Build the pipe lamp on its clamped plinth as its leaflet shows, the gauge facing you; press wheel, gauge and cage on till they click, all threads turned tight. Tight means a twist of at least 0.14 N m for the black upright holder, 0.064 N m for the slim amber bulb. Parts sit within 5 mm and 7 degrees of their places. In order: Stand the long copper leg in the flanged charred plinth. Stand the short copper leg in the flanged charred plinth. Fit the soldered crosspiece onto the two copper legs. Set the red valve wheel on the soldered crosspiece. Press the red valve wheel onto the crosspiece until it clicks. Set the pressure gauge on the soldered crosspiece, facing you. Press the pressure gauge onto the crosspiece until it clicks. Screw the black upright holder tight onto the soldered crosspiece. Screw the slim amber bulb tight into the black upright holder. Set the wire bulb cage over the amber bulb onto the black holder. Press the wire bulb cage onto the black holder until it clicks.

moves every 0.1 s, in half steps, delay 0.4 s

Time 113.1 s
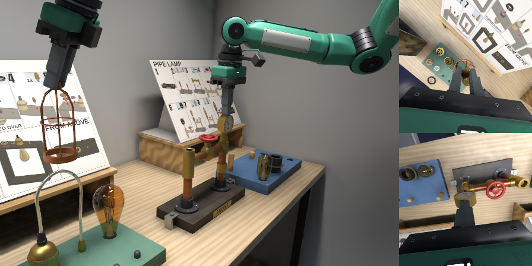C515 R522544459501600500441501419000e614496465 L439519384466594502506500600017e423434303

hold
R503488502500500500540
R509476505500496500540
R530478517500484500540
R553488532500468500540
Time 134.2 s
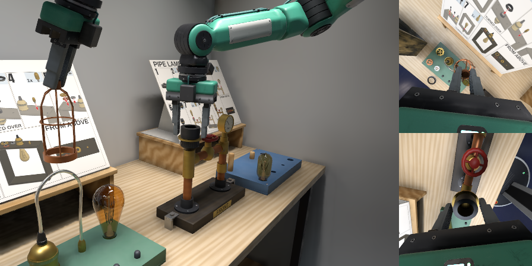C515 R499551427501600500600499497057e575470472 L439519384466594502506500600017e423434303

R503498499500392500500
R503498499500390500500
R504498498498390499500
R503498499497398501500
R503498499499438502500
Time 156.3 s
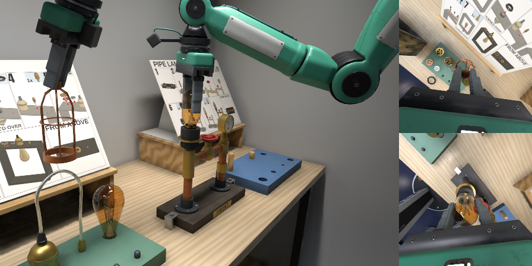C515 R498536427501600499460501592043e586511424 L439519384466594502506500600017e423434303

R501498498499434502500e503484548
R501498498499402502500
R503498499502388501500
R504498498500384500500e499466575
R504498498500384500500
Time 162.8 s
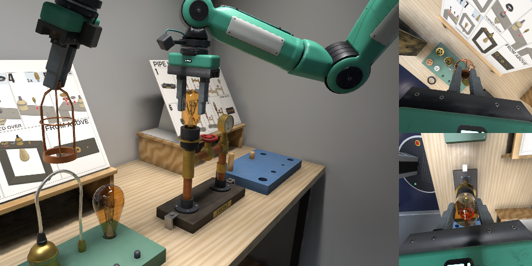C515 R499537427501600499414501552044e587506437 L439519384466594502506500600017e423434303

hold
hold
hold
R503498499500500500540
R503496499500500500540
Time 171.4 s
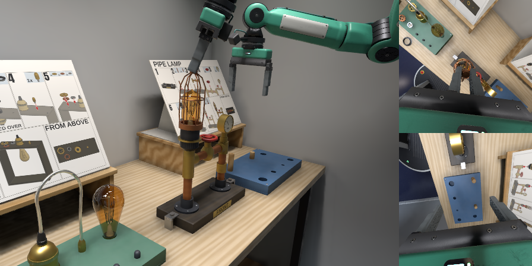C515 R540532484501600499417501556100e631488474 L498513428466594502507500600017e435438387

L502496497
hold
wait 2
L501500498
L501504498501500498500
L501506498
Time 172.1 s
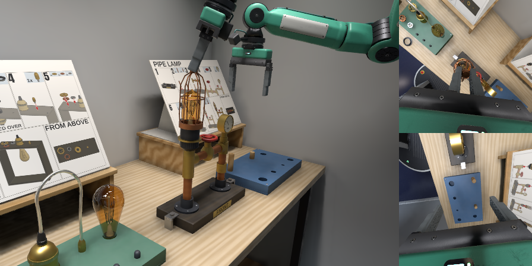C515 R540532484501600499417501556100e631487473 L498512428466594502507500600017e435438388

L500506496
L500510496
L501498498
hold
hold
hold
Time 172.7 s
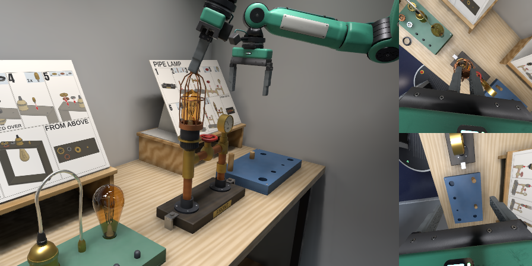C515 R540532484500600499417501556100e631487473 L498513428466594503507500600017e435438387

hold
hold
L499498497
L499498497
hold
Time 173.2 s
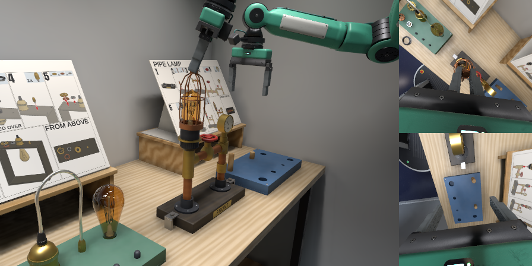C515 R540532484501600499417501556100e631488474 L498513428467594503507499600017e435438387

hold
L504500498
L505502496
L504504498
L504504498
L501506498
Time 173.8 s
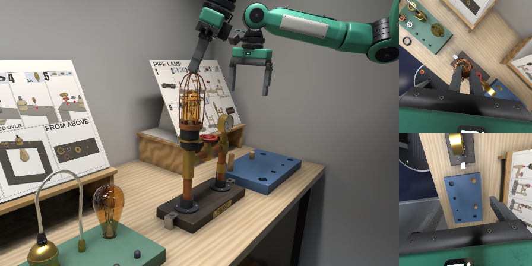C515 R540532484501600499417501556100e631487473 L498513428467594503507500600017e435438387

L501508498
L501508498
L502508497
L502510497
L501510498501500498500
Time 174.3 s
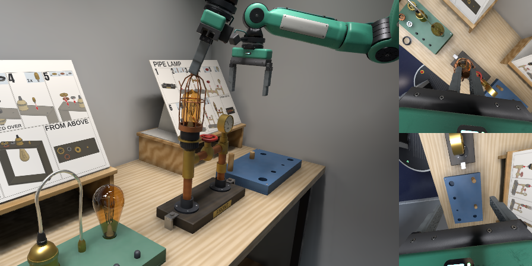C515 R540532484501600499417501556100e631487473 L498514427466594502507500600017e435439387

L501510498
L501510498
L501510498
L503508499
L501498498
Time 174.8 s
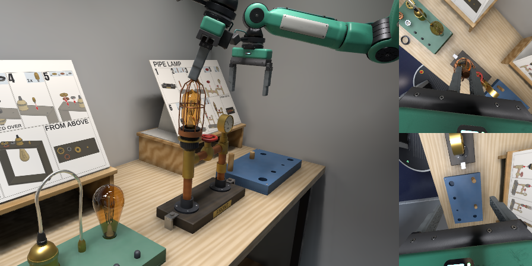C515 R540532484501600499417501556100e631487473 L498517427467594503507500600017e436441387

hold
hold
hold
hold
hold
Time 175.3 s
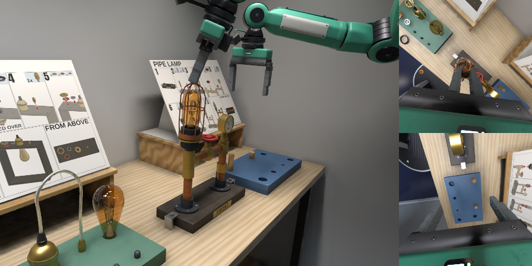C515 R540532484501600499417501556100e631487473 L498519427467594503507500600017e436441387

L504476498
L504458498
L501468498
hold
L501496498
hold
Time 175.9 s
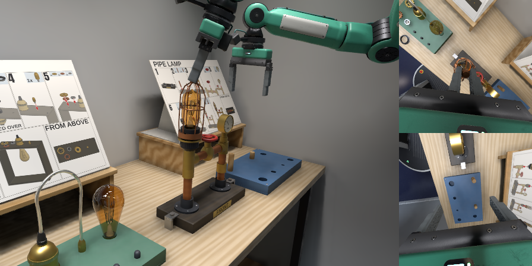C515 R540532484501600499417501556100e631487473 L498515427467594503507499600017e435439387

hold
L501502498
L501506498
L502510497
L502510497
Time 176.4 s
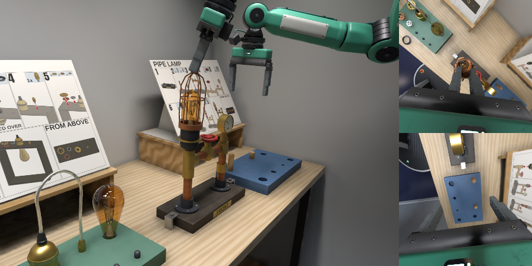C515 R540532484501600499417501556100e631487473 L498513428467594503507499600017e435438387

L501510498
L501510498
L501508498
L501508498
L501510498
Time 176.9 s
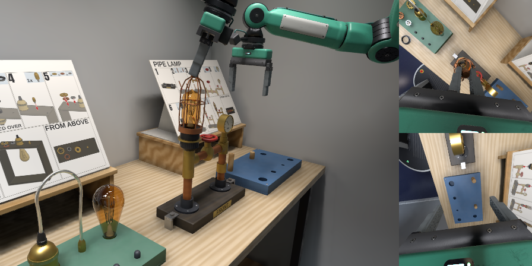C515 R540532484501600499417501556100e631487473 L498516427467594503507499600017e435440387

L501510498
L501506498
L501502498502500501500
hold
hold
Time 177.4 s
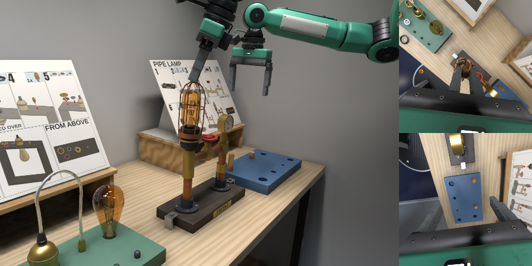C515 R540532484501600499417501556100e631487473 L498518427467594503507500600017e436441387

L501498498
hold
hold
hold
L501500498500500500511
hold
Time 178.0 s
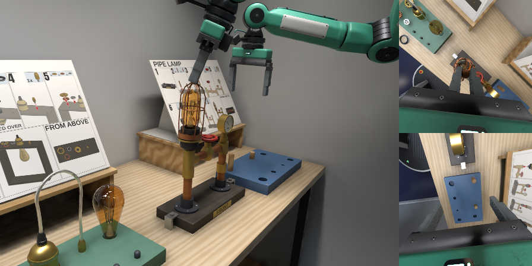C515 R540532484501600499417501556100e631488473 L498519427467594503507499600017e436442387

L499498497500502500500
L497490498
L497480498
L498476496502498501500
L499478497
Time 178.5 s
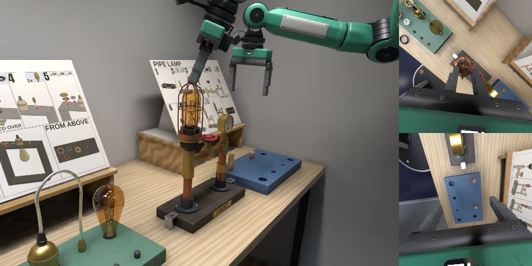C515 R540532484501600499417501556100e631487473 L498519427467594503507500600028e436442387

L499486497500500500500
hold
hold
L501498498500500500472
hold
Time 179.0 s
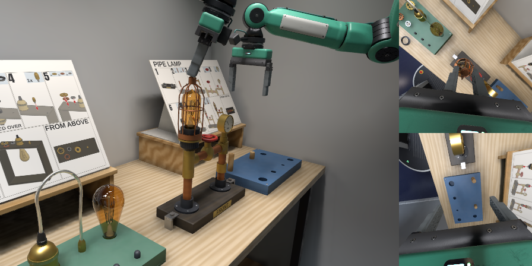C515 R540532484501600499417501556100e631487473 L497515427467594503507499600028e435439386

L501502498
L501506498
L499510497
L498514499
L499520497
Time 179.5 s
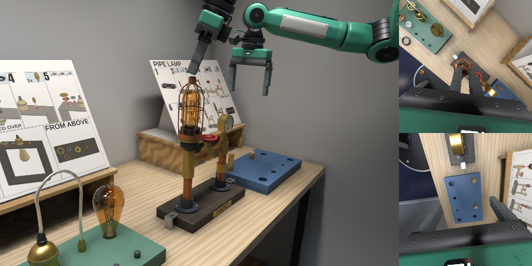C515 R540532484501600499417501556100e631487473 L497514427467594503507499600004e435439386

L498524496
L497524498
hold
L497518498
L499508497
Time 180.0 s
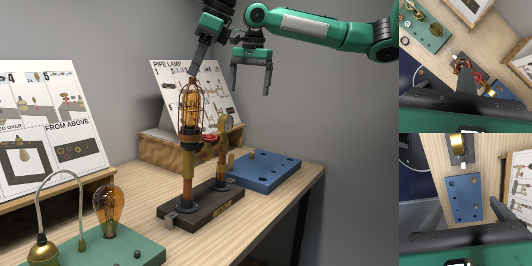C515 R540532484500600499417501556100e631487473 L497515428467594503507499600000e435440386

L499498497
L502486497
L502486497
hold
L502496497
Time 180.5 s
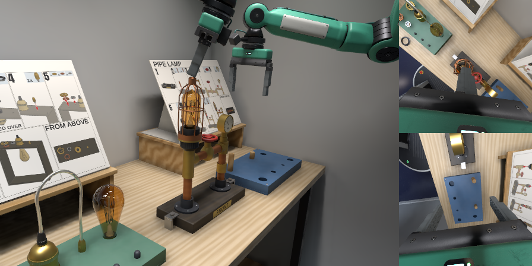C515 R540532484501600499417501556100e631488473 L497515428467594503507499600000e435440386

hold
L501496498500500500540
L499488497500500500540
L496480495500500500540
L480478482500500500540
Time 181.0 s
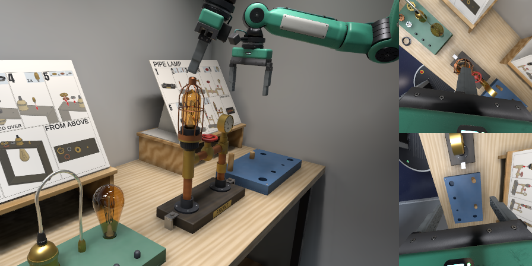C515 R540532484501600499417501556100e631487474 L497513427467594503507499600000e434439386

L462480467500500500540
L436488450500500500535
L418496437e448476397
L408502431e449474379
L406506430e459476373
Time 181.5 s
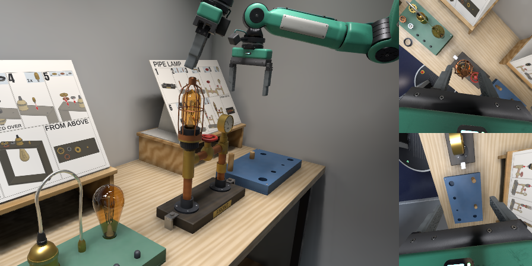C515 R540532484501600499417501556100e631487474 L495510426467594503507499600065e433437384

L415506435
L427506442
L439504454
L454502464
L470502476
